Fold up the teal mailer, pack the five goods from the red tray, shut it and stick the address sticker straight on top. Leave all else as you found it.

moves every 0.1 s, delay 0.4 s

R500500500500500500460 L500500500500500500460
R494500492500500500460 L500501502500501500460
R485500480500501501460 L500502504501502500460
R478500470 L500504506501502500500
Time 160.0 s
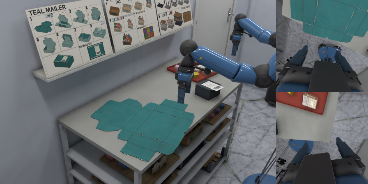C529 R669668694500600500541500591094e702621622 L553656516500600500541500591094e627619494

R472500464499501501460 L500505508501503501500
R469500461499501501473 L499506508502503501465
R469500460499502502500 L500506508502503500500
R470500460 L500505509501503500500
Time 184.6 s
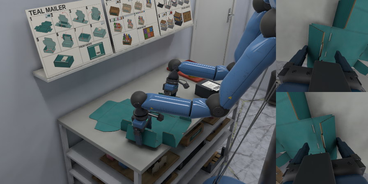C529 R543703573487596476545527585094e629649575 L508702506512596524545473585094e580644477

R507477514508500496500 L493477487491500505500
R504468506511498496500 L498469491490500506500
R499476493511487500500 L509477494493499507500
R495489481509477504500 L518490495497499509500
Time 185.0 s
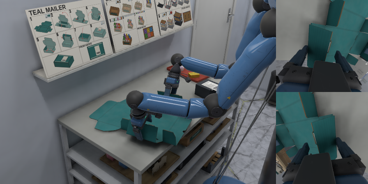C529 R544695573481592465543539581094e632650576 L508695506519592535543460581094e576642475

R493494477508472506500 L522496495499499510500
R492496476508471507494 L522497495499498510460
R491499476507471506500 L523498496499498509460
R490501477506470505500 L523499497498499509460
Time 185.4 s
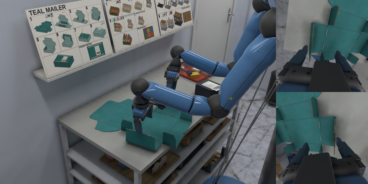C529 R544685574486597478532525591094e629649576 L509685502508597524545475585094e579644476

R488502478505470505500 L522501498498499509500
R488504479505470504500 L522502497499499509460
R488506478504470504500 L523504497499499508467
R488507478503470503500 L523505498498499507500
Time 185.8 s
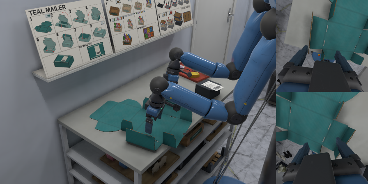C529 R540684563486598483486515598088e626649573 L519684500493597522547484587094e596649473

R488507479503470502500 L522506499498500507500
R488508480503471503500 L521506499499500507500
R489507483503476503500 L518505498499500506500
R492504487503481502500 L514504499499500505500
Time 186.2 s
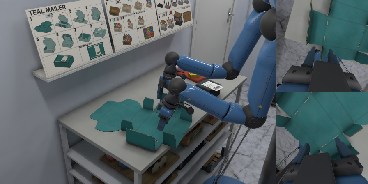C529 R535686553488598484443506582088e620647570 L529685499479596519547492588040e614651470

R496502493501489501500 L508502500
hold
L500500500500500500500
hold
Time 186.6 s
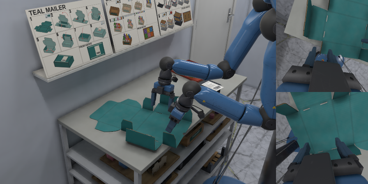C529 R530689545491598485415501552088e614644567 L538687498470594517547499588040e629650466

R500500500
hold
hold
hold
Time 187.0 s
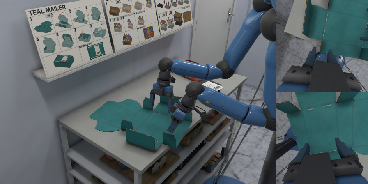C529 R529690544492598484411500546088e612644566 L539688498468593517547500588040e632650465

R500500500
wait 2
R496519492498500501500 L501510500
R493539484496500502500 L501520499
R492545482496500502500 L501523499
R492542483496500503500 L501521499500500500484
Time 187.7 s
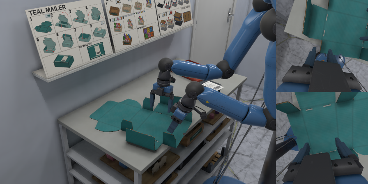C529 R529690543492598484412500547088e612644566 L539688498468593517547500588040e632650465

R495530490497500502500 L501517500
R499517497 L501512500
R500512500 L501506500
R501512500
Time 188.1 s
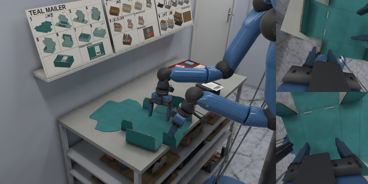C529 R527704538490598480412500547088e611643565 L539695498468593517547500588040e633650464

R501513500
L498501500500499500476
hold
R502513500500500500500
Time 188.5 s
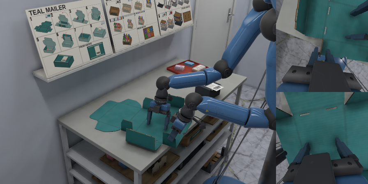C529 R525712535488597478412500547088e609642564 L540700498468593517547500588024e634649464

hold
hold
L496499501
L492496503500500499500
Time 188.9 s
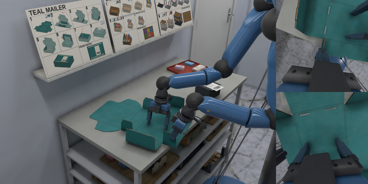C529 R525712535488597478412500547088e609642564 L540700498468593517546500589002e634649464

L486493506499500498500
L480491510498500497500
L475492513497499494500
L470495516496499491500
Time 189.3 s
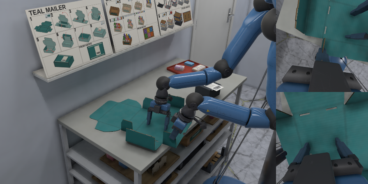C529 R525712535488597477412500547088e609642564 L540700498468593516547500588002e634649464

L467500517496500490500
L467506517496499490500
L469512516496498492500
L472517514497499494500
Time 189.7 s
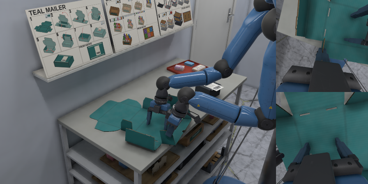C529 R525712536488597477412500547087e609642564 L535697500477597511547501588003e622651468

L477521511498499498500
L482522509
L487523506501499502500
L492522503501499502515
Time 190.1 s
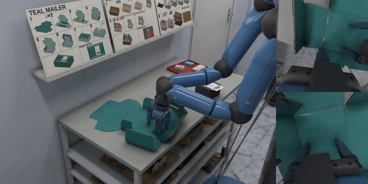C529 R525712536488597477412500547087e608642565 L523697507495600503547500588003e599650476

L497519501
hold
L503514498
hold
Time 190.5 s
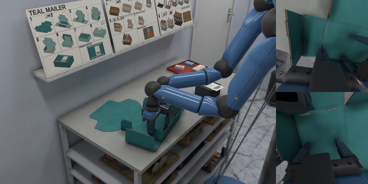C529 R525712536487597477412500547087e609642565 L515702511499600501547500588003e589647481

hold
L495500502500500500522
L483500508
L469499516
